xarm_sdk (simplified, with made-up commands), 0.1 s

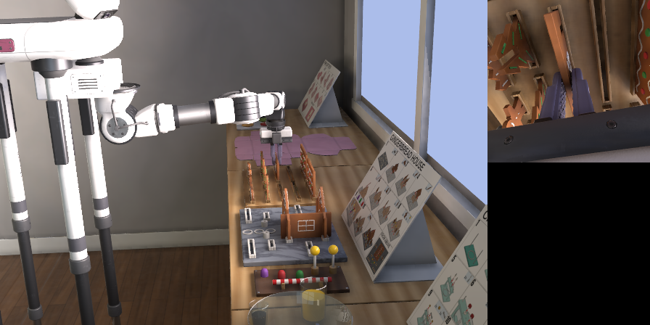R 712 382 869, 0 0 -100, 100 2 0, 10. Base. Camera 589 -1731 1529, 0 95 -30, 100 -1 -4
arm.set_servo_cartesian([712.0, 382.0, 869.4, 179.9, -0.2, 91.3])
arm.set_gripper_position(75)
base.move(0.0, 0.0, 0.0)

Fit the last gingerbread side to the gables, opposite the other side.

arm.set_servo_cartesian([712.0, 382.0, 869.3, 179.8, -0.3, 91.3])
arm.set_gripper_position(44)
base.move(0.0, 0.1, 0.0)
